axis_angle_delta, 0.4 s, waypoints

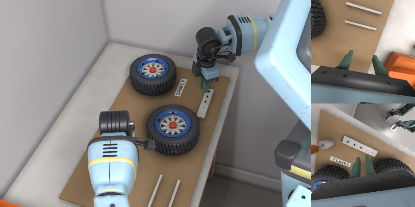R 537 -207 109, 0 1 -100, -85 53 0, 14. L 515 245 148, 0 0 -100, -33 94 1, 57. Base. Camera 43 627 1078, 45 -51 -74, -78 -63 -4

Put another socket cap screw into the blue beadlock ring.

right position: -0.5 -2.0 -4.8; rotation: -0.10 -0.04 0.99 4.0
left position: 0.0 0.0 0.0
base: 0.0 0.0 0.0
